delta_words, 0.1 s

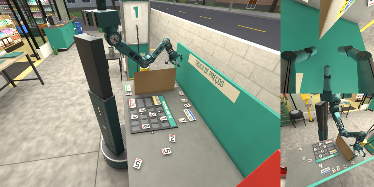R 357 536 1188, 58 77 27, -6 -29 95, 58, tips 0 -37 152, 32 19 153, -33 19 153. Base. Camera 819, -1 60 80, 100 2 0

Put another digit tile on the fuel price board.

R left 19 down 9 away 26 tipnear 8 ccw 9 tipleft 2t500500501i500500500m500500500 B500500500
